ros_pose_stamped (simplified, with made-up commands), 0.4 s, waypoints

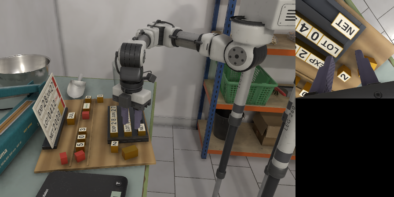R 615 62 86, 0 -1 -100, -78 63 -1, 35. Base. Camera 669 707 521, -14 -87 -47, -99 14 3
pose: {position: {x: 0.6147, y: 0.0620, z: 0.0862}, orientation: {x: -0.430, y: 0.903, z: -0.003, w: 0.001}}
gripper: {position: 0.0350}
base: {forward: 0.0000, left: 0.0000, turn_left: 0.000}

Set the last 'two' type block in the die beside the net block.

pose: {position: {x: 0.6619, y: 0.0956, z: 0.0762}, orientation: {x: -0.034, y: 0.999, z: 0.004, w: -0.002}}
base: {forward: -0.0007, left: 0.0000, turn_left: 0.000}
